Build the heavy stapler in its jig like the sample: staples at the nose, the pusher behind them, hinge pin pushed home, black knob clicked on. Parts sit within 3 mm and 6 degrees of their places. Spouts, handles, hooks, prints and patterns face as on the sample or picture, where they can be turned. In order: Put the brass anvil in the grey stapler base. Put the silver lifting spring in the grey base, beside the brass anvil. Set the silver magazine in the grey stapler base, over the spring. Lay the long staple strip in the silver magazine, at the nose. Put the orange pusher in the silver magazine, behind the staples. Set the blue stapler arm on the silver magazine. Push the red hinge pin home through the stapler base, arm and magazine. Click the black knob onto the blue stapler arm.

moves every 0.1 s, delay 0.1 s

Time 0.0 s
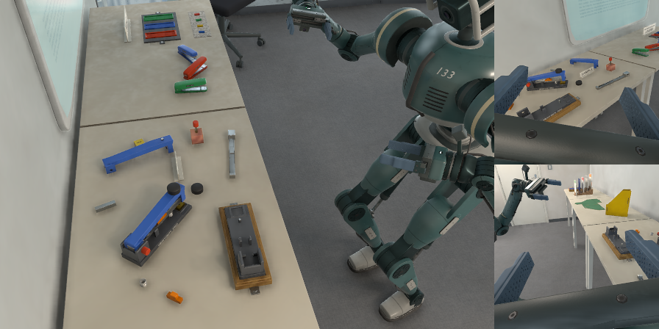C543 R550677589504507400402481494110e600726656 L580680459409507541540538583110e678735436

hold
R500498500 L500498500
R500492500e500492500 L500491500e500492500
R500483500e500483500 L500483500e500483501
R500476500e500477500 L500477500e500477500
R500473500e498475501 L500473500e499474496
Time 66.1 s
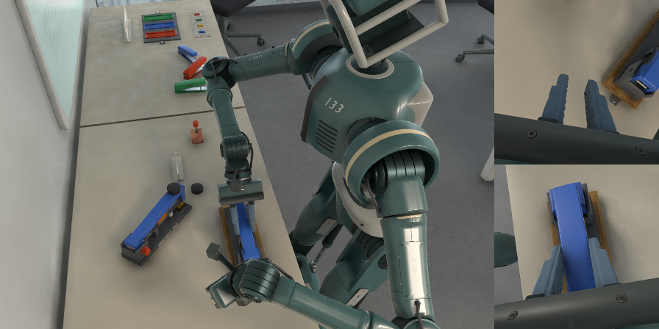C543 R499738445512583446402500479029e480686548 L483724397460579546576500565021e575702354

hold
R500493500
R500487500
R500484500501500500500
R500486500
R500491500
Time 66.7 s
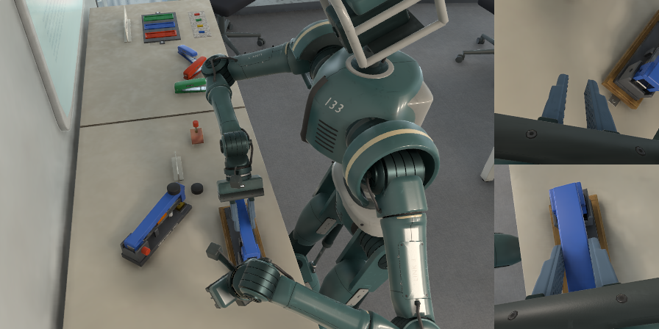C543 R499734445512583446402500479029e480684548 L483724397460579546576500565021e575702354

hold
hold
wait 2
R500502501500501500500
R501504501
R501505501
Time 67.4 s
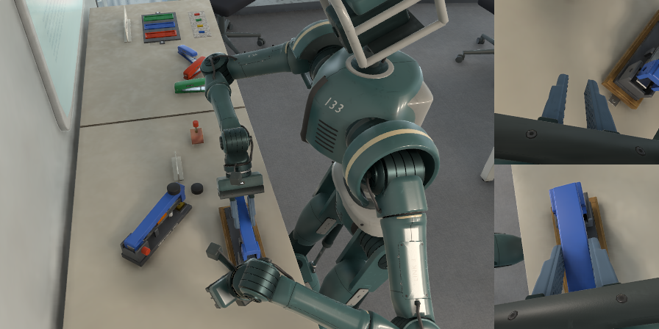C543 R499732445511583446402500479029e479683548 L483724397460579546576500565021e575702354

R500505500
R499505500
R500505500
R500504500
R500504500
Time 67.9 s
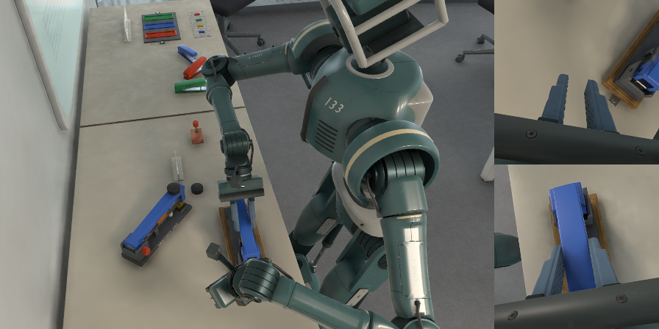C543 R499735445511583446402500480029e480685549 L483724397460579546576500565021e575702354

R500505500
R500505500
R500505501
R500505501
R500505501
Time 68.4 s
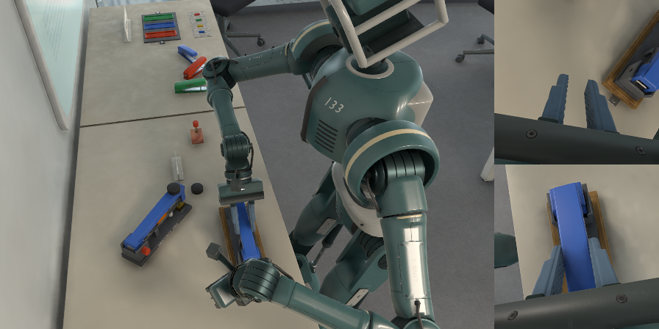C543 R499738445511583446402500480029e481687549 L483724397460579546576500565021e575702354

R500505500
R500505500
R501505500
R500506501
R500508501
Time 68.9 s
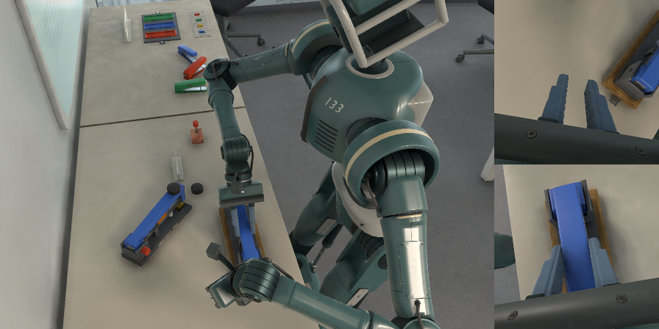C543 R499740445511583445402500480029e481688549 L483724397460579546576500565021e575702354

R500500500501500500500
hold
hold
hold
hold
hold
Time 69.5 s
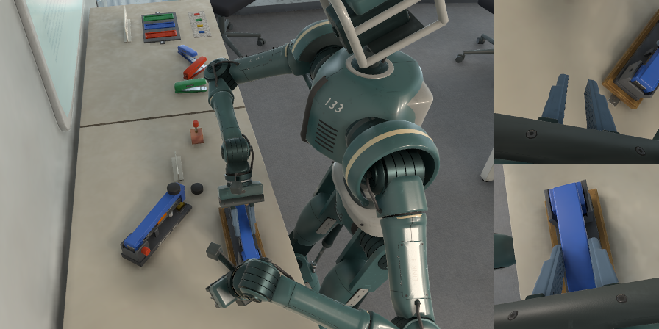C543 R499740445511583445402500480029e481688549 L483724397460579546576500565021e575702354

R500500501501500500510
hold
hold
R500500500501500500500
hold
hold
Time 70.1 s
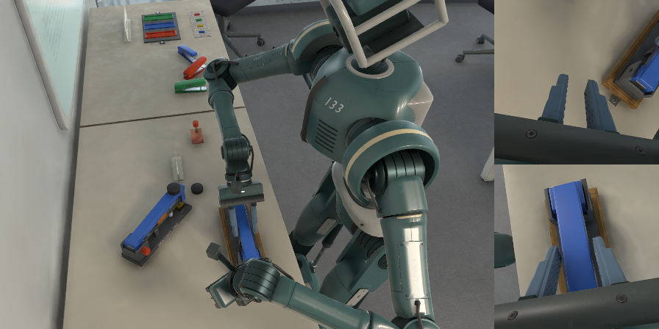C543 R499740445511583446402500480039e481688549 L483724397460579546576500565021e575702354

R500489500
R500479502
R496476515500502500500
R491479531499503500500
R488484543499506500500
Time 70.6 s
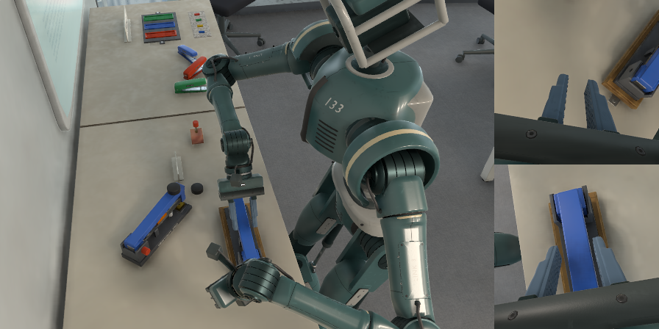C543 R498733447510583446402500481039e480685551 L483724397460579546576500565021e575702354

R486487548499508500500
R486489549499508499500e525481553
R486490550499508500500e530478551
R486491551499509500500
R486492550499509500500
